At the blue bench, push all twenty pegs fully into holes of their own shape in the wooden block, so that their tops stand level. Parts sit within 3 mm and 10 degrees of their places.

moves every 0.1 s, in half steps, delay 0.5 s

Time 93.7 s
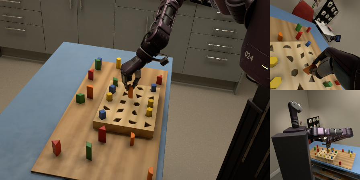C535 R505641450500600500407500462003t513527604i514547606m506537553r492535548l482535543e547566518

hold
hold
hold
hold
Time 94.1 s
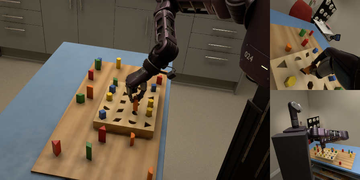C535 R509643437500600500405500469003t513527604i514547606m506537553r492535548l482535543e536577509

hold
R500500500
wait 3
R502502499501500502500
R502504499500500508500
R501506498500500508500
R501510498499500504500
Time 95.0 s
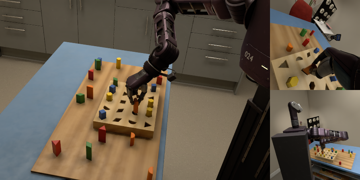C535 R509644436500600500405500469003t513527604i514548606m506537553r492535548l482535543e536578508

R499512498
R501512498
R501512498
R502512499
R502510499
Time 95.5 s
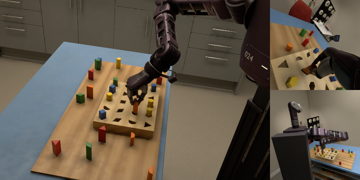C535 R509645436496600500405497469003t513527604i514548606m506537553r492535548l482535543e536579508

R501510498
R499510498
R499512498
R502512499
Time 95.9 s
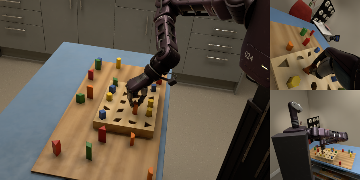C535 R509648436496600499405496469003t513527604i514548606m506537553r492535548l482535543e536580507

R502512499
R501508498
hold
hold
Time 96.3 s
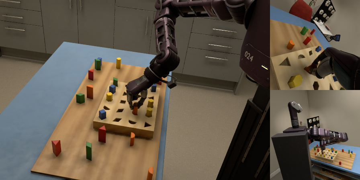C535 R509650436496600499405496469003t513527604i514548606m506537553r492535548l482535543e536581507

Rt502509498i501490496r500501499
R499500498t500503499i500497499r500501500
R499496498t500499500i500501500r500499500
Rt500497500i500503500r500499500
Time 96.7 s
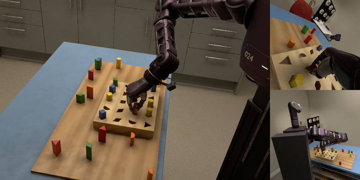C535 R509652436496600499405496469003t513527604i514547606m506537553r492535548l482535543e536583507

Rt500495500i500505500
R501500498t500487500i500515499m500501503r500499503l500500501
Rt500492500i499512499m500499504l500499504
R501494498t500497500i499508500m500498506r500500506
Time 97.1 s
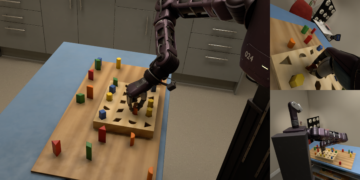C535 R509652436496600499405496469004t513526604i513548606m506537553r492536547l482535543e536583506

R499476496m499499506r500500504l500499502
R495460491500502500500m499500505r500500503l500500501
R481454472502506499500i500499500r500500502l501499502
R465456448501510498500
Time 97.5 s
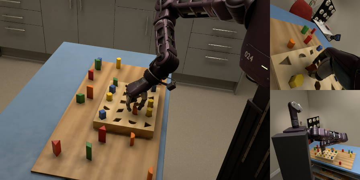C535 R509652436496600499405496469018t513517604i513558605m506538554r492534549l482534544e536582507

R448472424501512498500l501499502e442516432
R437488408499514498500
R433498403499516498500l500500501
R434504405499516498500e446516397
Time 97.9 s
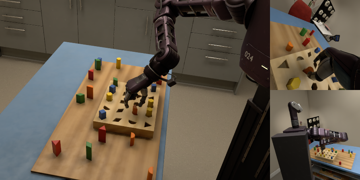C535 R508646435496600499405496470021t513517604i512563606m505536561r492534554l482533547e536581507

R436504405501516498500e444492391
R436504405501514498500e447474388
R440508414500512500500e457464394
R448510426500510500500e469462405
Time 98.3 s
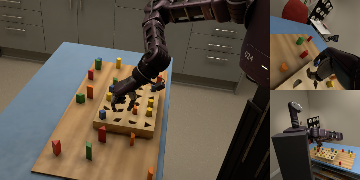C535 R497641419498600500402498479020t513517604i513563606m505536562r492534555l483532549e525584494

R463512448498506501500e481472429
R481514470499504502500e493492456
R492510488
R501504496
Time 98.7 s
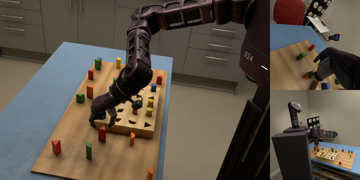C535 R483643399501600500401501490020t513517604i513563606m505536562r492534555l482532550e514584471

hold
hold
hold
hold
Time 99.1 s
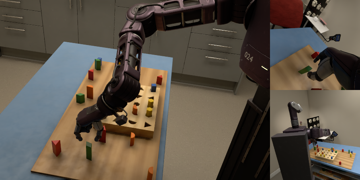C535 R476645390500600500400500494020t513517604i513563606m505536562r492534555l482532550e509579455

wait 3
R504522499500498500500t500504500i500494500
R504542501500496500500
R504538501t500504500i500494500
R504518499t500504500i500494500
R503506497i500494500
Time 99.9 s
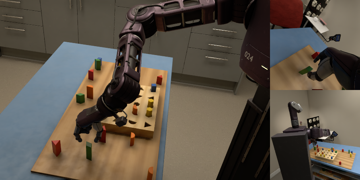C535 R476646390500600500400500495020t513517604i513563606m505536562r492534555l482532550e509579455

Rt500503500i501494500
R502500499t500504500i501493500
Ri501493500
Rt500501500i500496499
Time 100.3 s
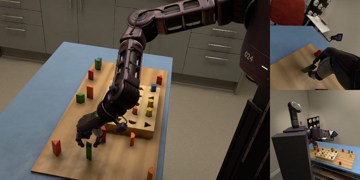C535 R476652390500600500400500493014t513520604i513557606m505536562r492534555l482532550e511583454

R504496499t500506498i501492496m500500499r500500499l500501499
R504482499500496500500t501511497i502489495m500500497r500500497l500500498
R502462499500490500500t501513496
R505442509500470500500t501513496i502490496m500500497l501500498e489454539
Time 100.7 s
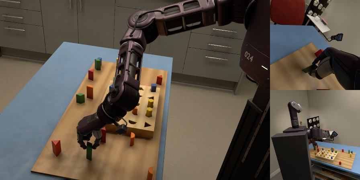C535 R476653390500600500400500493007t513524604i513551606m505536562r492534555l482532550e511583454

R511430522500452500500m500500497r500500498l501501498
R521438542500440500500i501489496r500500498
R528452558500434500500t502511497m500500497r500500498l500500498
R534468571502430499500
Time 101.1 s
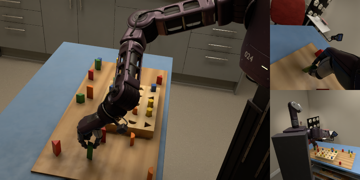C535 R476652390500600500400500492006t513524604i514548605m505536561r492534554l482533549e511583454

R538480576501430498500i502488496m500500498r499500498l500500498
R538490578501428498500m500500498e535450588
R536496577499430498500e534448571
R532496570499438498500m500501498r500501499l500501499
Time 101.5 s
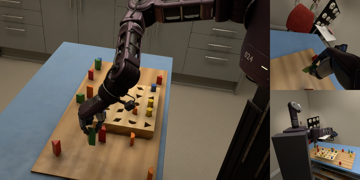C535 R478640394500600500407500463005t512525604i514548605m505536557r492534551l483533546e509573467

R528498565500446500500
R527500561500448500500e533500546
R530504564500442500500e540530550
R532508565499440498500r500501499l500501499
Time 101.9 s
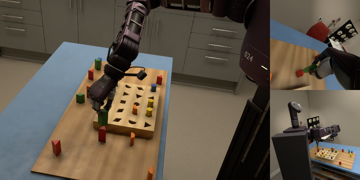C535 R485635410500600501437501422005t513525604i513548605m505537555r492534549l482533544e515564487

R529518560499446498500
R525530549499458498500
R514534527500476500500
R505530511500490500500
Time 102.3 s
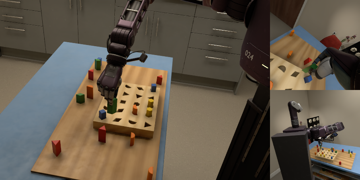C535 R490635424499600501473501404005t513525604i513548605m505538553r492534548l482534543e522557497

R502518501
hold
hold
hold
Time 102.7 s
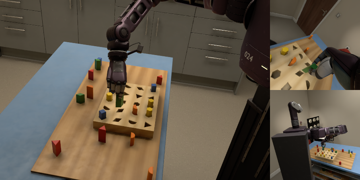C535 R496638437500600500511500401005t513525604i513547605m505538553r492535547l482535543e528563504

R501500498502500501500
R503504495505502503500
R503506495507502502500
R503508497
